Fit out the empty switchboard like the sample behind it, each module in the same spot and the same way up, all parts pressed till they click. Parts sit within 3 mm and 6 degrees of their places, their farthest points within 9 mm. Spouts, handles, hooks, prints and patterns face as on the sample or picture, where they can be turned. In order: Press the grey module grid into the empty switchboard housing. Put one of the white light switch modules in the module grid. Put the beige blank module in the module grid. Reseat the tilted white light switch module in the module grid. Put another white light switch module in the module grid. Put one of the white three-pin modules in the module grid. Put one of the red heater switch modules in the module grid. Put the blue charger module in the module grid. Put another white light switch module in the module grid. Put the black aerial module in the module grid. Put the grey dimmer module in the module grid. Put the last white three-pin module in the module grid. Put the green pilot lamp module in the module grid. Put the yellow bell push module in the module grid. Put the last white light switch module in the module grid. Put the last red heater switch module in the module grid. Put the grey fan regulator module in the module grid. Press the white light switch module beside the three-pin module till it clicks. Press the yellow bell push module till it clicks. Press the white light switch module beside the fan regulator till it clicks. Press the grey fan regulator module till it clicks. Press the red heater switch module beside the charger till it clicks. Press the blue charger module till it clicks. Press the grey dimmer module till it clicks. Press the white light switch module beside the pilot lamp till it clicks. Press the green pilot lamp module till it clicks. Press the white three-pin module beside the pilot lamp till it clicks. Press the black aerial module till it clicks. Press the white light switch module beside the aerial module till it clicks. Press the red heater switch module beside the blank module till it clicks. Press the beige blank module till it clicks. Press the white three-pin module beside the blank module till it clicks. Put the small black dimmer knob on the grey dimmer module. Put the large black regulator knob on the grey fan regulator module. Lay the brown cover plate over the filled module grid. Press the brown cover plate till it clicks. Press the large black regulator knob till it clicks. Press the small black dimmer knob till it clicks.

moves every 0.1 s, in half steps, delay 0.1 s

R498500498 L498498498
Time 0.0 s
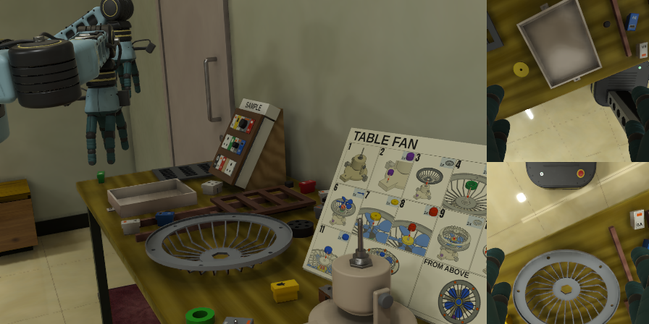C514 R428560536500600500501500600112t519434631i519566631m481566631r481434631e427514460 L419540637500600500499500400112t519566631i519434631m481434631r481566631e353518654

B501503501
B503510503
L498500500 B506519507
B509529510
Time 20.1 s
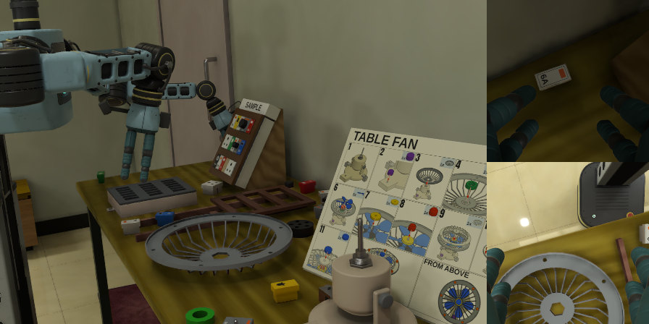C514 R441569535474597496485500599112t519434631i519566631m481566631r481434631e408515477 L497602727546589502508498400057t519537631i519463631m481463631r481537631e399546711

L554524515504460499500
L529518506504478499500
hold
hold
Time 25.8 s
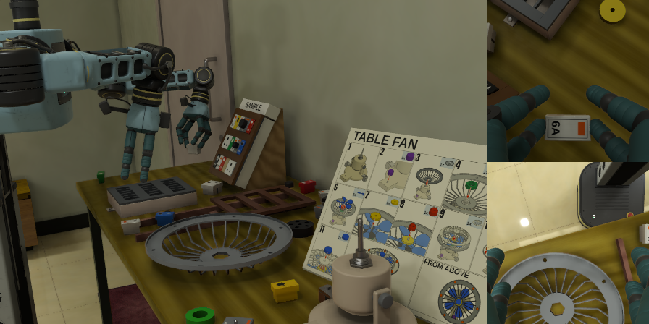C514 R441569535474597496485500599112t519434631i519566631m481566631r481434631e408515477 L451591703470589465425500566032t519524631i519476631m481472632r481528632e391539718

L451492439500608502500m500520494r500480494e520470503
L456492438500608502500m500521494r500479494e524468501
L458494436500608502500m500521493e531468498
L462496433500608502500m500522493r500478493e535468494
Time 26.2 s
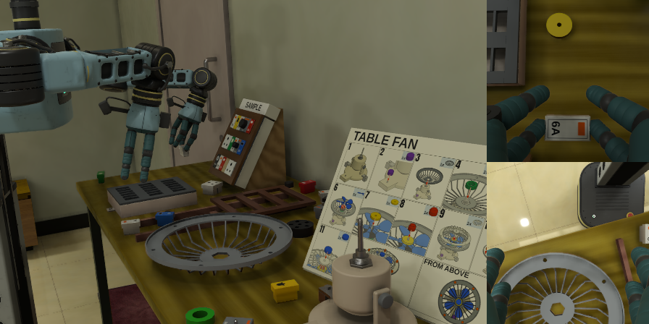C514 R441569535474597496485500599112t519434631i519566631m481566631r481434631e408515477 L443589694455589490477499597032t519524631i519476631m481472631r481528632e394534719

L467496429498608502500m500523493r500477493e542466489
L473498426498608502500e548464484
L476500424498608500500m500524492r500476492e555462477
L478502422500606500500r500475492e558460473
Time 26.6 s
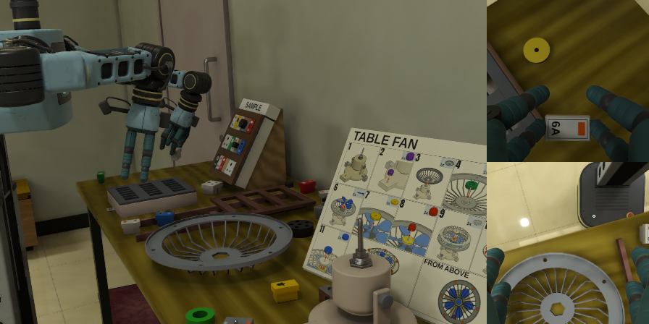C514 R441569535474597496485500599112t519434631i519566631m481566631r481434631e408515477 L439589682457588518539500592032t519524631i519476631m481472631r481528631e402528717

L480504423500602500500m500525492e559468467
L483508427500594502500r500474492e560472461
L486514436500582502500m500526491r500474491e551480464
L490522450500562500500m500527491r500473491e541492467
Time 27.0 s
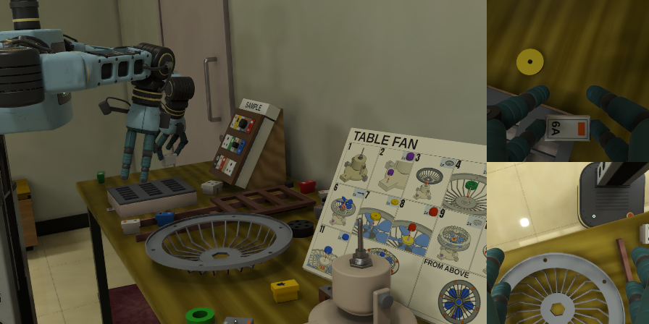C514 R441569535474597496485500599112t519434631i519566631m481566631r481434631e408515477 L437591670473588539582500557032t519524631i519476631m481472631r481528631e411523711

L492528467498544500500r500472491
L496522481498524500500m500528490r500472490
Lr500471490
Lm500529490
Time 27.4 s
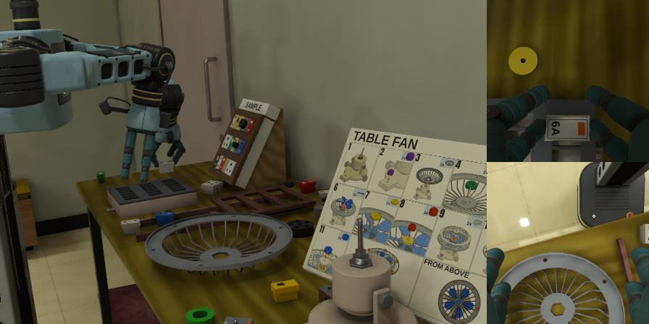C514 R441569535474597496485500599112t519434631i519566631m481566631r481434631e408515477 L436594666481588543592500540032t519524631i519476631m481472631r481528631e415524708

Lr500470489
Lm500530489
Lm500531489r500469489
L498504500
L498514500m500532488r500468488
L496522499498500500500
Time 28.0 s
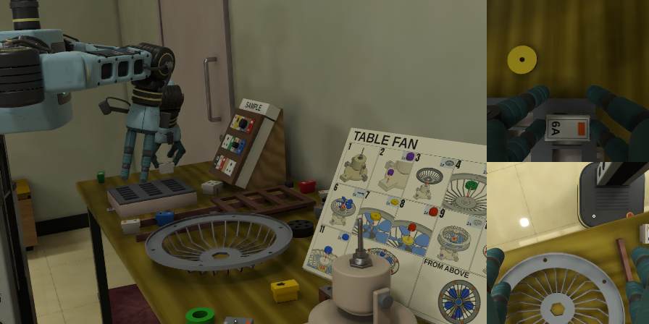C514 R441569535474597497485500599112t519434631i519566631m481566631r481434631e407515477 L436595666481588543591500540032t519524631i519476631m481473631r481527632e415524708

L496526501m500533488r500467487
L498524502m500533487
L498522502m500534487r500466487
L498522500r500465486
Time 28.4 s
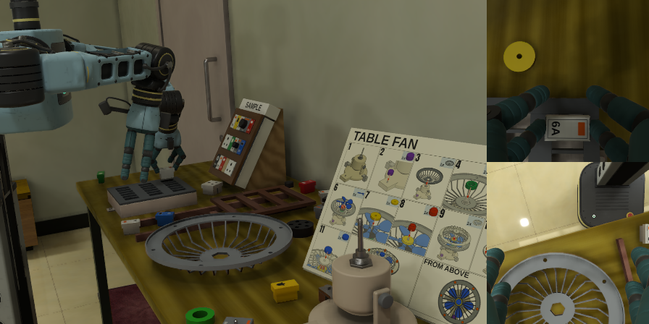C514 R441569535474597496485500599112t519434631i519566631m481566631r481434631e407515477 L436600666481589542591500540032t519524631i519476631m481473631r481527632e415526707

L498522500m500535486
L498522500
L498520500m500536486r500464485
L498518502m500536485
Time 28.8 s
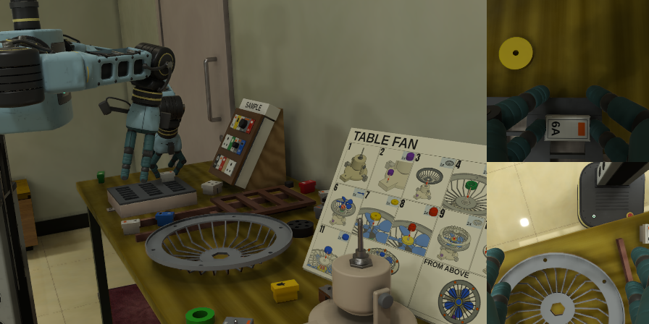C514 R441569535474597497485500599112t519434631i519566631m481566631r481434631e407515477 L436603665481589542591500540032t519524631i519476631m481473631r481527632e415528707

L498514502r500463485
Lm500537485r500462484
Lm500537484
Lm500538484r500462483
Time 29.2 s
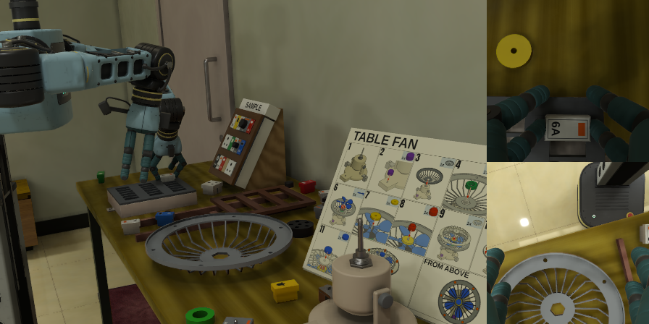C514 R441569535474597497485500599112t519434631i519566631m481566631r481434631e408515477 L436604665481589542591500540032t519524631i519476631m481473631r481527631e415528706

Lr500461483
Lt500507500i500494500m500533486r500467486
L498502502t500519500i500482500m500521492r500478492
L498500502t500522500i500478500m500514496r500485495
L498494502m500511497r500488497
R498498502 L498486502m500507498r500492498
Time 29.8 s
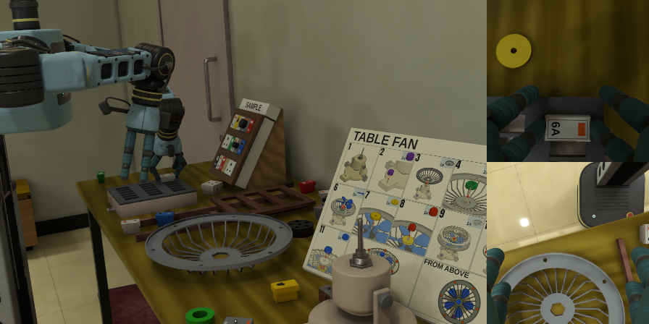C514 R441569535474597497485500599112t519434631i519566631m481566631r481434631e408515477 L436604665481589542591500540068t519543631i519459631m481472631r481528631e415528707

L499466506m500504499r500495499
L504448515502502500500m500501499r500499499
L522446549508512501500m500498500r500502500
L541460588514522504500m500495500r500506500
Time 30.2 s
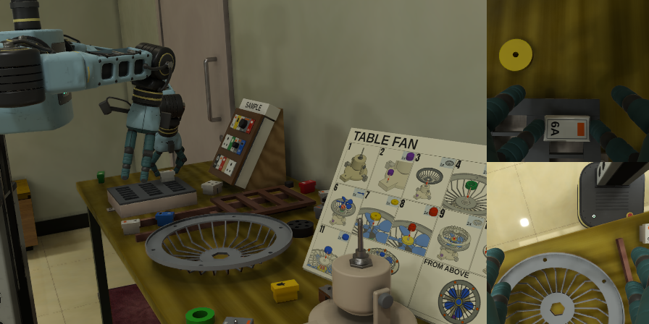C514 R441569535474597497485500599112t519434631i519566631m481566631r481434631e407515477 L437598667482589543592500540078t519547631i519453631m481470631r481529631e414525709

L557476620517530506500m500492500r500508500
L565488638519534507500m500488500r500513500
L568494644522536505500m500487500r500513500e473474525
L568498646524538503500m500490500r500511500e475478521
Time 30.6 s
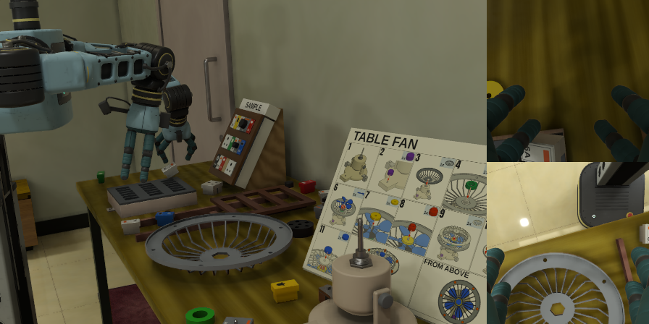C514 R441569535474597497485500599112t519434631i519566631m481566631r481434631e408515477 L446595686486584553597500524078t519547631i519453631m481461631r481538631e409521713

L568500646524538501500e475482519
L568504646524538501500m500497500e473488519
L567506648524538499500e478492515
L565508648525538497500
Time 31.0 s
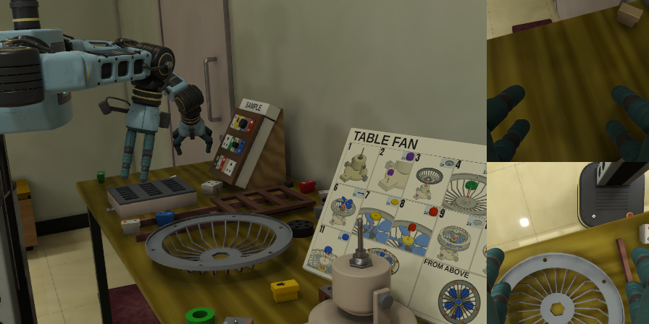C514 R441569535474597497485500599112t519434631i519566631m481566631r481434631e408515477 L458595710497576565600500504078t519547631i519453631m481454631r481547631e405518716

L566512646523540497500
L566512646523540495500
L566516646523540495500
L562518641523538493500
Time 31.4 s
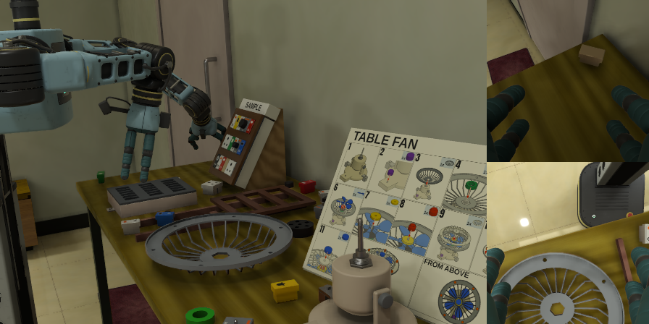C514 R441569535474597497485500599112t519434631i519566631m481566631r481434631e407515477 L470597735513567573598500482078t519547631i519453631m481453631r481547631e402519718

L556522628519536492500
L548524611517532492500
L536530583513524494500
L523530555509516495500
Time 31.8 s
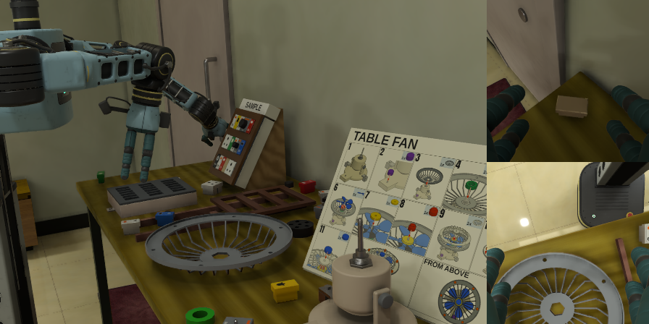C514 R441569535474597496485500599112t519434631i519566631m481566631r481434631e407515477 L480600756529559576593500464078t519547631i519453631m481453631r481547631e403523717

L512524528
L505514511502506498500
hold
hold
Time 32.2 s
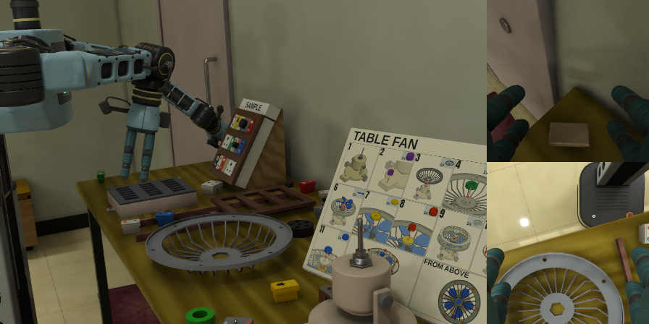C514 R441569535474597496485500599112t519434631i519566631m481566631r481434631e407515477 L482604761534556576591500459078t519547631i519453631m481453631r481547631e404525716

hold
L500514498t500494500i500506500m500506500r500494500
L500526498500502500500t500488500i500512500m500512500r500488500
L503532496t500488500i500512500m500512500r500488500
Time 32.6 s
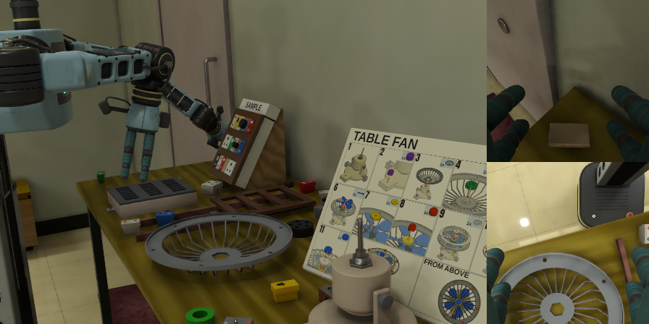C514 R441569535474597496485500599112t519434631i519566631m481566631r481434631e408515477 L482605762534556575591500459073t519544631i519455631m481456631r481545631e405526715

L501528496t500488500i500512500m500512500r500488500
L498518498t500489500i500512500m500512500r500488500
Lt500496499i500507499m500507499r500493499
Lt500496500i500504500m500504500r500496500
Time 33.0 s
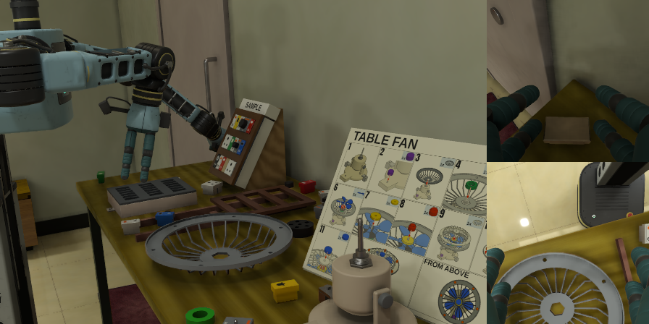C514 R441569535474597496485500599112t519434631i519566631m481566631r481434631e407515477 L483610761535556575591500458044t519529631i519470631m481470631r481530631e406529714

L498494500t500496499i500506499m500507499r500493499
L498472498t500489498i500515496m500517496r500483496
L493448489t500484495i500524492m500526492r500474492e486464518
L475436456500492500500
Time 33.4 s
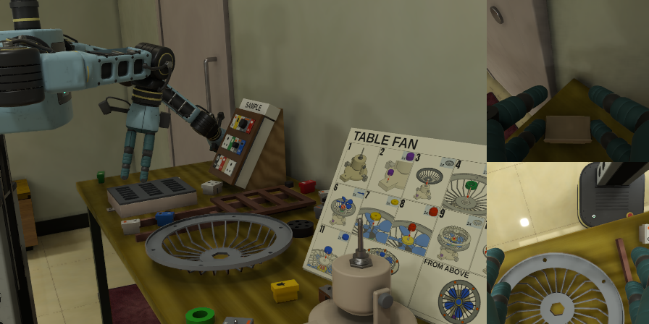C514 R441569535474597496485500599112t519434631i519566631m481566631r481434631e408515477 L483608761535556575591500458026t519522630i519480629m481472631r481528631e405526715

L454436419500484500500t500507502i500490503m500502500r500498500
L436446387500478500500r500497500
L428456370500474500500
L425464361500472500500m500504500r500495500
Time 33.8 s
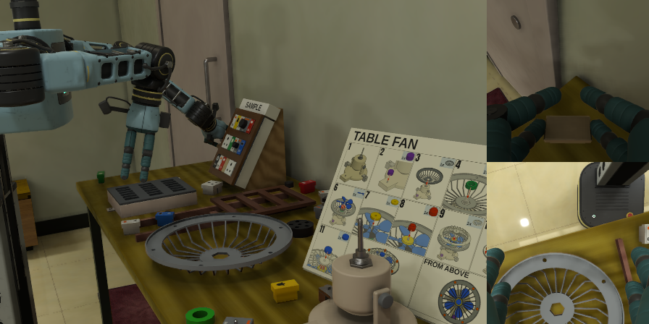C514 R441569535474597496485500599112t519434631i519566631m481566631r481434631e408515477 L476598748529556578594500465028t519524630i519479630m481471631r481529631e400520719

L424470359500472500500
L424474359502472500500m500505499r500494499
L422478357502472502500m500506499r500494499e544502473
L420480356502470502500m500507499
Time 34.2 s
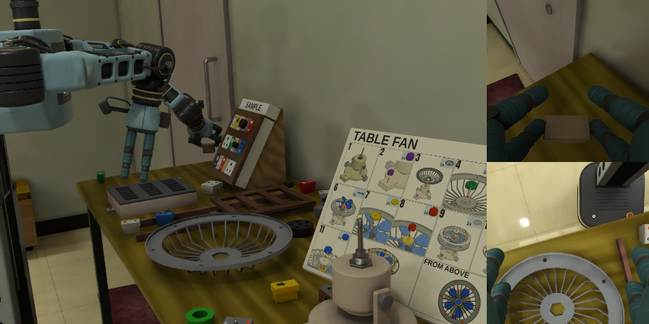C514 R441569535474597496485500599112t519434631i519566631m481566631r481434631e408515477 L463593725517556581598499480035t519526631i519474631m481471632r481529632e403520717

L420482356500470502500r500493498
L422482357500470502500m500508498e566514446
L422486357500470502500r500492498e578500431
L422486357500470502500m500509498e590476413
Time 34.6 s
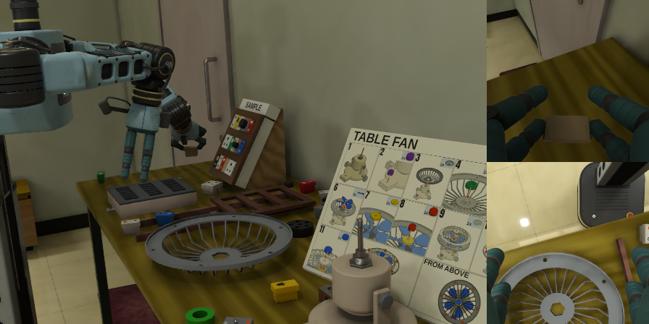C514 R441569535474597496485500599112t519434631i519566631m481566631r481434631e408515477 L450590701504556582600499496035t519526631i519474631m481471632r481528631e413521710

L420488356502470502500e592470397
L420488358502470502500m500509498r500491498e585472386
L420490358502470500500m500510497e574480381
L420494356500470500500r500490498e565476371
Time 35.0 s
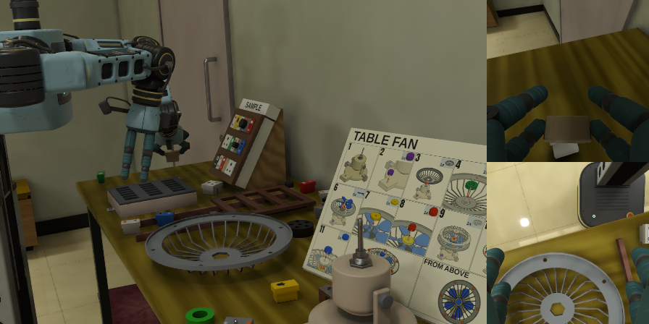C514 R441569535474597496485500599112t519434631i519566631m481566631r481434631e408515477 L437589677491556582599500511035t519526631i519474631m481472631r481528631e428517692

L420496356500470502500m500511497e557472360
Re502500500 L420500358500470502500m500511498r500489498e542470352
L421504363500470502500e527478352
L428510374498472500500m500512498r500488498e514496375
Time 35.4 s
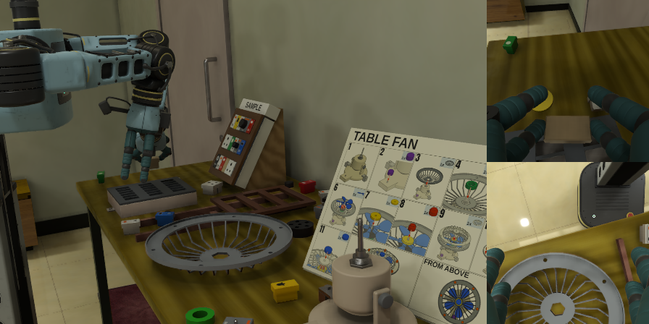C514 R441569535474597496485500599112t519434631i519566631m481566631r481434631e408515477 L425588654478555580596500527035t519526631i519474631m481472631r481528631e436513668

L436516389498476500500
L452524419498482500500
L467530447498488500500m500513497r500487497
L480524471498492500500
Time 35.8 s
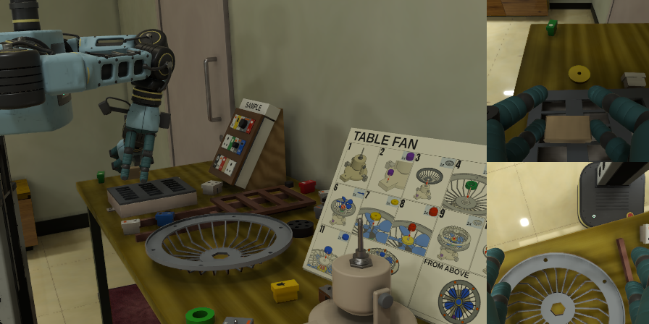C514 R441569535474597496485500599112t519434631i519566631m481566631r481434631e408516477 L415591636469555577592499538035t519526631i519474631m481472631r481528632e436516655

L490514487r500486497
Lm500514497
hold
Lm500515497r500485496
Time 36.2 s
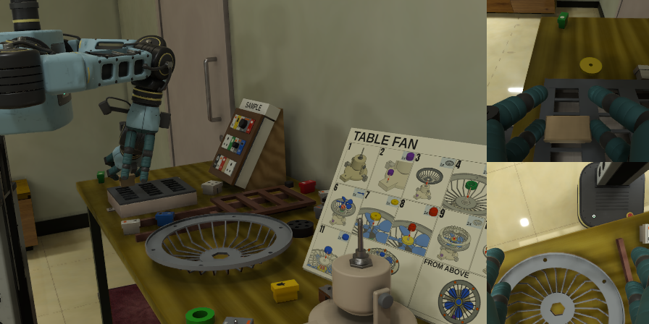C514 R441569535474597497485500599112t519434631i519566631m481566631r481434631e408516477 L413593633467556576591500540035t519526631i519474631m481472631r481528631e436518654

hold
Lr500484496
L498500502
L497500504m500516496
Lr500484496
Lm500517496r500483496
hold
Lm500518496
Lr500482495
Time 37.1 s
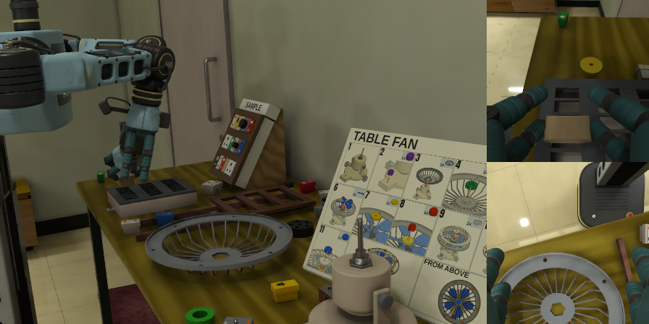C514 R441569535474597497485500599112t519434631i519566631m481566631r481434631e408516477 L413594634467556576591500540035t519526631i519474631m481472632r481528631e436518654

hold
L498506502m500518495
L498514502498500500500m500519495r500481495
L496522501
L496526501
L496526501m500520494
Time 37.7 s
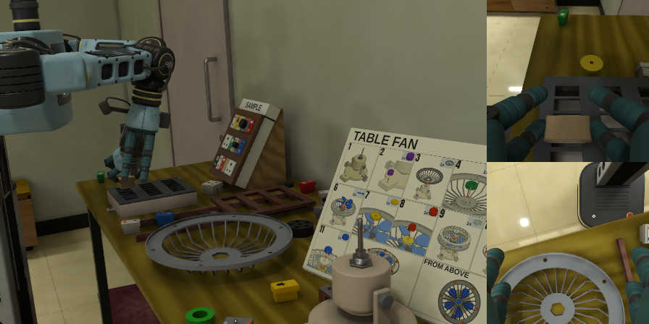C514 R441569535474597497485500599112t519434631i519566631m481566631r481434631e408516477 L413596634467556576591500540035t519526631i519474631m481472632r481528631e436520654

L498524500r500480494
L498522500
L498522502m500520494
L498522502m500521494r500479494
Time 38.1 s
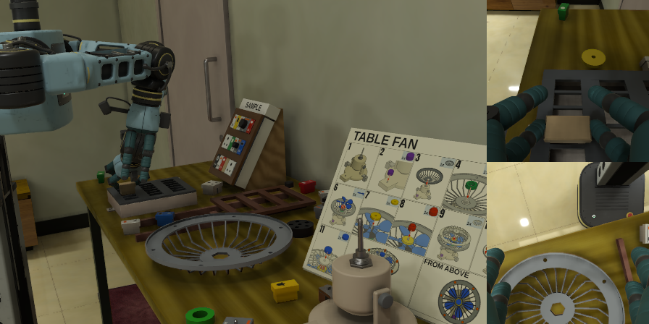C514 R441569535474597497485500599112t519434631i519566631m481566631r481434631e408516477 L413600634467556576591500541035t519526631i519474631m481472632r481528631e435523653

L498522502
L498520502m500521493
Lr500478493
Lm500522493
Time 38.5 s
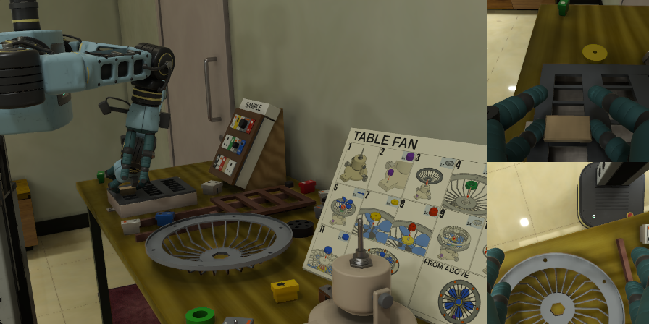C514 R441569535474597497485500599112t519434631i519566631m481566631r481434631e408516477 L413603634467556576591500541035t519526631i519474631m481473631r481528631e435525652

hold
Lr500477493
hold
Lt500507500i500493500m500516495r500483495
Lt500519500i500481500m500503498r500496498
L500502502t500520500i500480500m500497499r500502499
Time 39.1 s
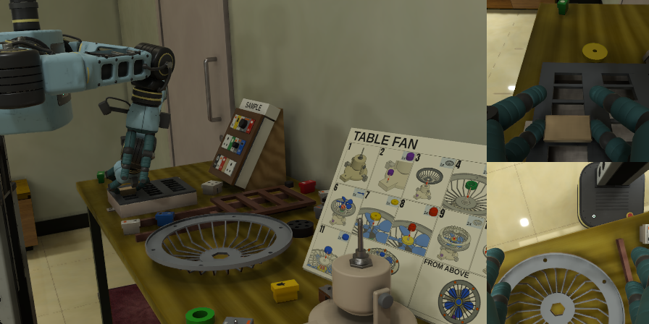C514 R441569535474597497485500599112t519434631i519566631m481566631r481434631e408516477 L413603634467556576591500540049t519533631i519468631m481472631r481528631e435525652

Lm500494500r500506500
L498500502m500491501r500509501
Lm500489501r500513501
Lm500488500r500513500
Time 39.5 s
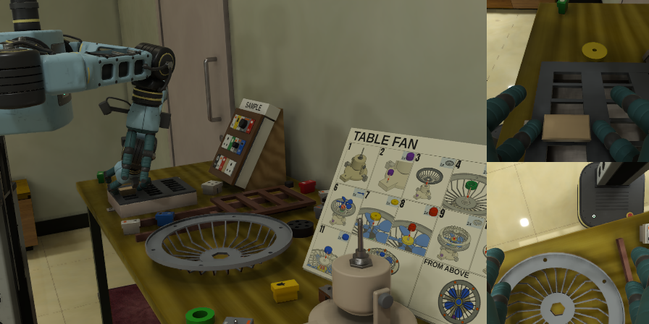C514 R441569535474597497485500599112t519434631i519566631m481566631r481434631e408516477 L413604634467556576591500540077t519547631i519454631m481463631r481536631e435525652

Lm500490500r500510500
hold
L499486504m500496500e502484502
L499464506498500500500r500502500e505468511
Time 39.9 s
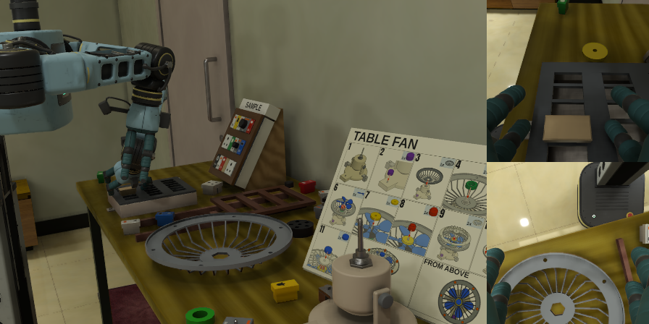C514 R441569535474597497485500599112t519434631i519566631m481566631r481434631e408516477 L413603634467556576591500540077t519547631i519453631m481454631r481546631e435525652

L510452530487502494500
L525456570468502486500
L542472610448502479500
L549490635435504473500
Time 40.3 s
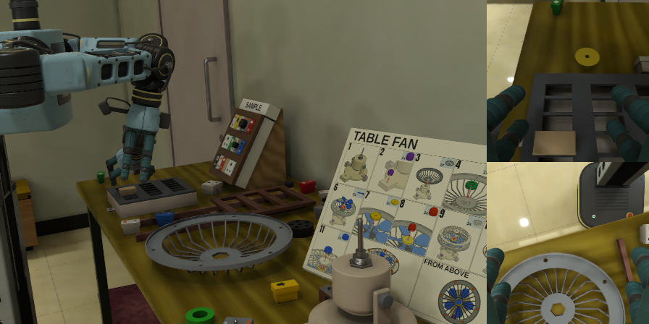C514 R441569534474597497485499599112t519434631i519566631m481566631r481434631e408515477 L417597643471569566592500540077t519547631i519453631m481453631r481547631e436513668

L552504642429504473500e399446749
L552514640427506470500e339498761
L555524638427504470500e285544742
Re504500501 L554532640429504471500e251568693
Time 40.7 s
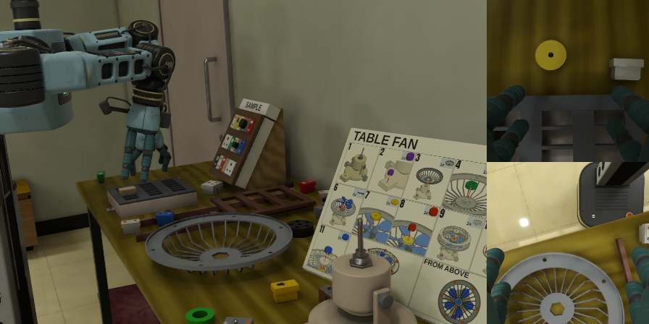C514 R441569535474597497485499599112t519434631i519566631m481566631r481434631e407515477 L427599665485594531593502537077t519547631i519453631m481453631r481547631e413509710

L551540638435504473500e270560625
L544544627445504477500
L535546601458502480500
L525544568472502484500
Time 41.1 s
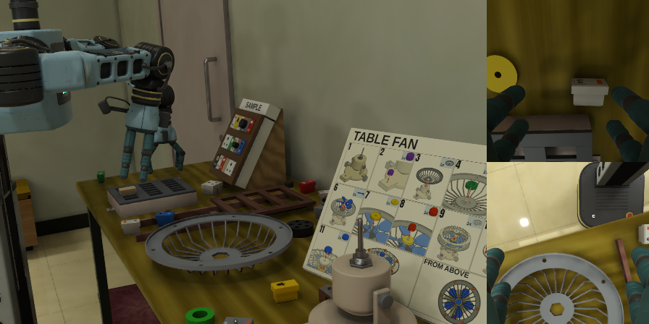C514 R441569535474597497485500599112t519434631i519566631m481566631r481434631e408515477 L435606684498600497594503534077t519547631i519453631m481453631r481547631e381517726

L515538540483500490500
hold
hold
hold
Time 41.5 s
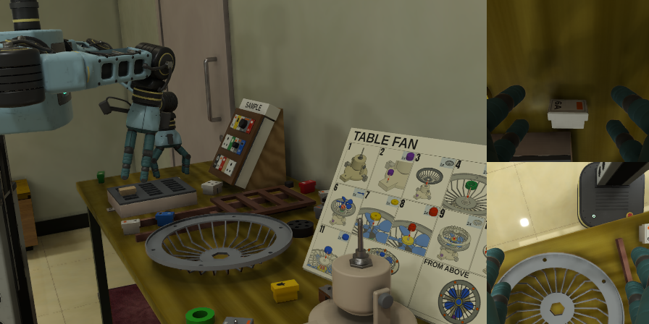C514 R441569535474597496485500599112t519434631i519566631m481566631r481434631e408515477 L437611689503599489594501534077t519547631i519453631m481453631r481547631e378518727

L498500502
hold
L498502500t500493500i500506500m500506500r500495500
L498512500t500487500i500513500m500512500r500489500
L500524500500500498500t500487500m500512500r500489500
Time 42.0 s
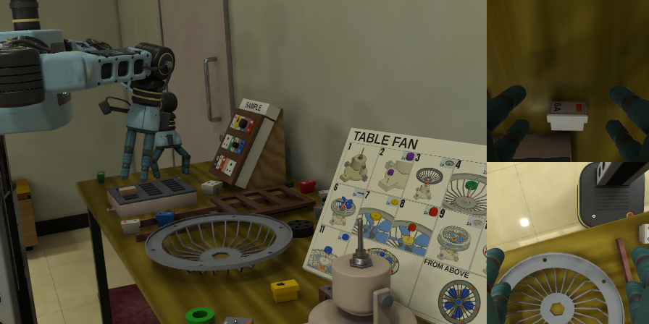C514 R441569535474597496485500599112t519434631i519566631m481566631r481434631e408515477 L437611689503599490594501534067t519541631i519458631m481458631r481543631e378518727

L500530500t500488500i500512500m500512500r500489500
L498528500i500511500m500512500r500488500
Lt500495500i500505500m500505500r500490500
Lt500496500i500505500m500505500r500495500
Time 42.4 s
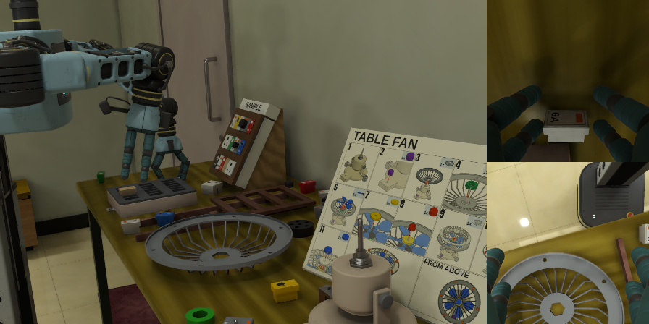C514 R441569535474597496485500599112t519434631i519566631m481566631r481434631e408515477 L437616689504599490594500534042t519529631i519471631m481470631r481530632e380519726

L498502500t500499500m500503499r500497499
L498496500t500494498i500511497m500512497r500489497
L500476500t500488497i500519494m500521494r500480494
L502454502506504501500t500485495i500524491m500527491r500473491
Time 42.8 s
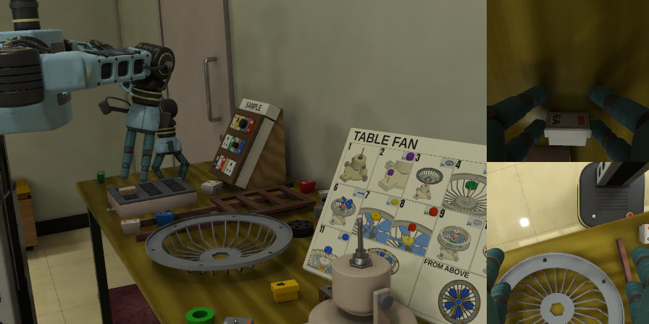C514 R441569535474597496485500599112t519434631i519566631m481566631r481434631e408515477 L437615689504599490594500534026t519522629i519480629m481472631r481528631e379519726

L505446511525518507500t500504502i500494502m500502500r500498500
L509450523549534512500r500497500
L514460530569548515500
L518468535581554513500m500504500
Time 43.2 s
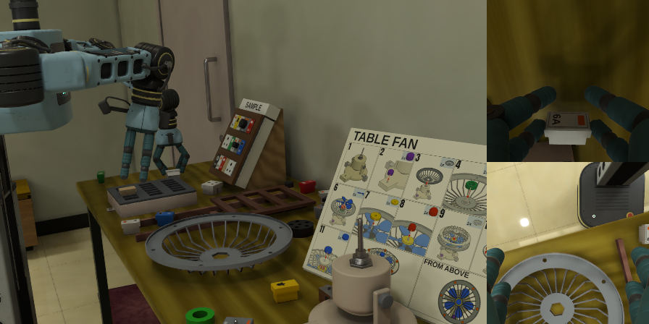C514 R441569535474597496485500599112t519434631i519566631m481566631r481434631e408515477 L438607693498599511598500519032t519525631i519477630m481471631r481529631e384517725

L518476535586556505500r500495500
L516482532587558497500m500505500r500494500e575522469
L512486532586558491500m500506500
L506492529585558485500r500493499
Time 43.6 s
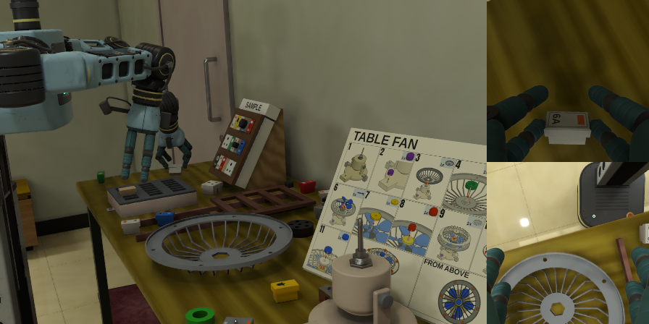C514 R441569535474597496485500599112t519434631i519566631m481566631r481434631e408515477 L441604700508583555599500486036t519526631i519474631m481471632r481529632e397519721

L504498529584556477500m500507499e540552473
L502504529578556472500e513572479
L499508526571552469500m500508498r500492498e492580487
L495512524558546469500e481574489
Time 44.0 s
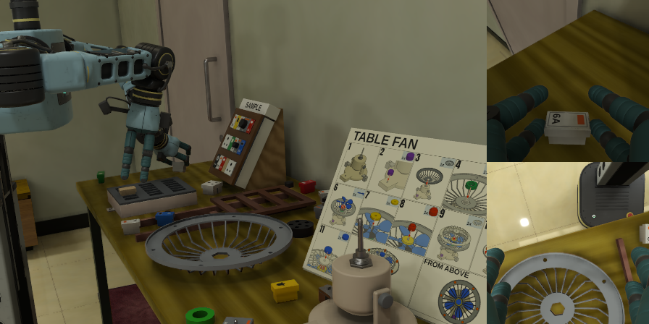C514 R441569535474597497485500599112t519434631i519566631m481566631r481434631e408515477 L443603705538549579590500456036t519526631i519474631m481471632r481528632e400528717

L494520517544536473500m500509498r500491498e481562491
L494526511531526480500e483554490
L495530505m500510498r500491498e487542490
L496528501e491532491
